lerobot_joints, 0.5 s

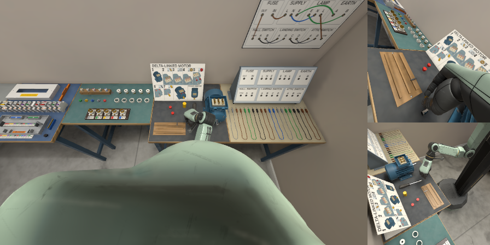R joints -2 0 109 27 -82 -46, 521 120 104, 1 1 -100, 64 77 2, 0, tips 20 44 148, 22 68 150, 8 54 76, -14 52 67. Torso joints 752. Base. Camera 92 20 914, 46 15 -88, 31 -95 0
{"j1.pos": -1.7, "j2.pos": 0.0, "j3.pos": 108.6, "j4.pos": 27.5, "j5.pos": -81.9, "j6.pos": -45.7, "grip.pos": 0, "thumb_x.pos": 19.6, "thumb_y.pos": 43.5, "thumb_z.pos": 148.5, "index_x.pos": 22.0, "index_y.pos": 67.6, "index_z.pos": 150.0, "middle_x.pos": 8.5, "middle_y.pos": 54.3, "middle_z.pos": 76.1, "ring_x.pos": -14.2, "ring_y.pos": 52.0, "ring_z.pos": 67.5, "t1.pos": 751.7, "forward.pos": 0.0, "left.pos": 0.0, "turn_left.pos": 0.0}

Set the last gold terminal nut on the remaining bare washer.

{"j1.pos": 5.9, "j2.pos": 10.7, "j3.pos": 104.9, "j4.pos": 33.8, "j5.pos": -94.9, "j6.pos": -53.6, "grip.pos": 0, "thumb_x.pos": 20.5, "thumb_y.pos": 53.0, "thumb_z.pos": 145.3, "index_x.pos": 23.6, "index_y.pos": 59.3, "index_z.pos": 147.2, "middle_x.pos": 8.5, "middle_y.pos": 54.4, "middle_z.pos": 76.2, "ring_x.pos": -14.3, "ring_y.pos": 52.1, "ring_z.pos": 67.5, "t1.pos": 751.7, "forward.pos": -0.2, "left.pos": 0.0, "turn_left.pos": 0.0}
